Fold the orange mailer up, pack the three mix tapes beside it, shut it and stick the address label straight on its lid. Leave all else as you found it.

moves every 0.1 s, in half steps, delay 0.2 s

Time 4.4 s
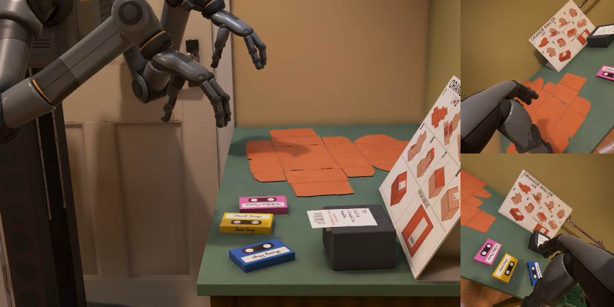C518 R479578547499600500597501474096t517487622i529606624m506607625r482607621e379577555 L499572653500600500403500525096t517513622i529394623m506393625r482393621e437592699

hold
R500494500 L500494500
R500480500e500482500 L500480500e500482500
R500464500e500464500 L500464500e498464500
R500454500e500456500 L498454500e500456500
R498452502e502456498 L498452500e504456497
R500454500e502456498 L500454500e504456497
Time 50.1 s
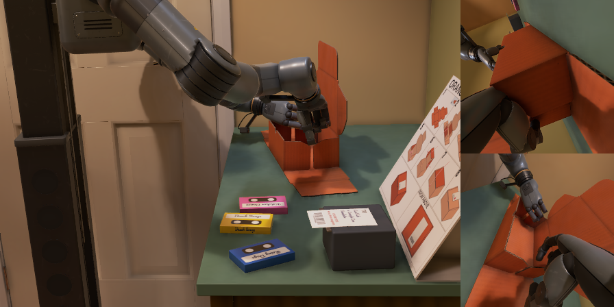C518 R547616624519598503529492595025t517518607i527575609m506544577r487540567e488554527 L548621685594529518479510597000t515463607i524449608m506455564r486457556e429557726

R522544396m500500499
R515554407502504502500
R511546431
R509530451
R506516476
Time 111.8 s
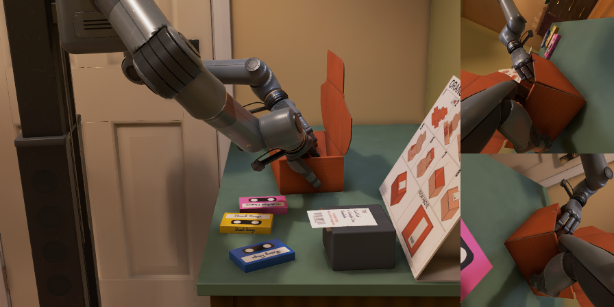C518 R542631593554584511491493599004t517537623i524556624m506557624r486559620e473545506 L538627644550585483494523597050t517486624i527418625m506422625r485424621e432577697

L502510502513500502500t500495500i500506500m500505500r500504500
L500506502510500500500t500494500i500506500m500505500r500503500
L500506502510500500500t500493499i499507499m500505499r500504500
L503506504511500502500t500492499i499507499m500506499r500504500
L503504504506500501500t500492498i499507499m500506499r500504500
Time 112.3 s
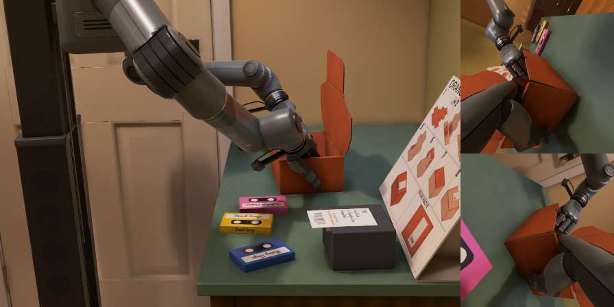C518 R542631593554584511491493599004t517537623i524556624m506557624r486559620e473545506 L538629644550586493494511599036t517479623i526425625m506428624r485429621e433578697

Lt500493498i499507499m500506499r500504500
Lt501493498i499507499m500506499r500504500
Lt501492498i499507499
Lt501491498m500505499r500502500
Lt501489498i499507499m500506499r500502500
Lt501488498i499508499m500506499r500502500
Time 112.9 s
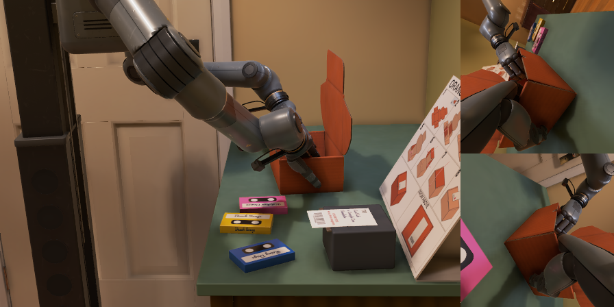C518 R542631593554584511491493599004t517537623i524556624m506557624r486559620e473545506 L538630645549587496494508600022t517472622i525432624m506434624r486436621e433578696

Lt502486497i499509498m500507498r500503499
Rt506523491 Lt502484496i499511498m500508498r500504499
Lt502482495i499512497m500509498
Lt502481494m500510497
L503504504496500501500t502479494i499513497
L503504506490500500500t502478493i499513496r500503499
L502504508488500500500
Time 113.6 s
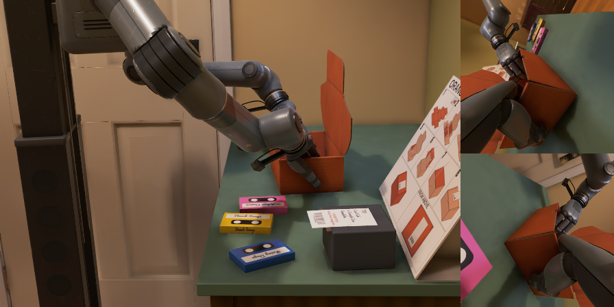C518 R542631593554584511491493599004t517537623i524556624m506557624r486559620e473545506 L538630645549587496494508600021t517472623i525433625m506435625r486438621e433578697

R500516498 L502504508486498501500t503477492i499514495m500511496r500504499
L503504507485498499500
L502504508485500499500t504476491i499514495m500512495r500505498
L502504508486500501500
L503504507486498501500t505476491i499514496m500512495r500507498
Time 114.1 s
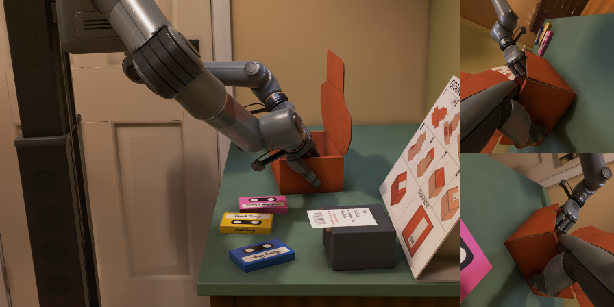C518 R542631593554584511491493599004t517537623i524556624m506557624r486559620e473545506 L538630646550586487494519598017t516470622i525436624m506436625r486437622e433577698

L503502506490498500500
L503502504t505477492m500513495
hold
L502502500498500500500t505478492i499510497m500512496r500507497
Lt505477491r500507497
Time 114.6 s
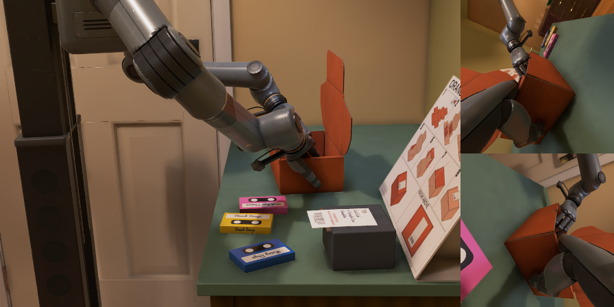C518 R542631594554584511491493599004t517537623i524556624m506557624r486559620e473545506 L538630647550584479494527596007t516465621i525442623m506440624r486437621e432577699

hold
hold
L502506500502498498500
L502510500505498495500
L502516500509498492500
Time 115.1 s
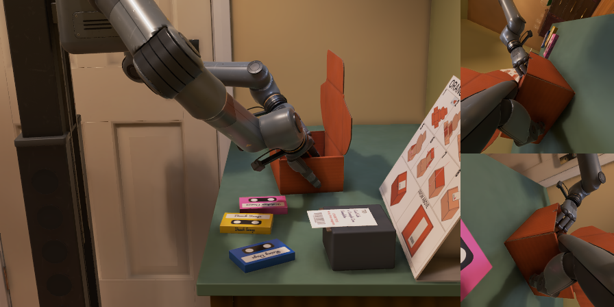C518 R542631593554584511491493599004t517537623i524556624m506557624r486559620e473545506 L538630647550584479494527596004t516464622i524444623m506442624r486438621e432577699

L502520500509496492500
L500522500509496494500m500511495
L502524500507498497500t504478490i499511495m500510495r500504499
L502526500508500498500
L502528500509498496500
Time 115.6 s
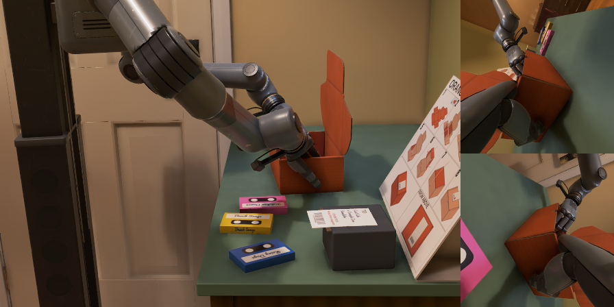C518 R542631593554584511491493599004t517537623i524556624m506557624r486559620e473545506 L538630647555582485494521598004t516463621i524443623m506441625r486438621e431577698

L502530500509498496500
hold
hold
Lt503486495i499508497m500507497r500503499
Lt501497499i500502499m500502499r500501500
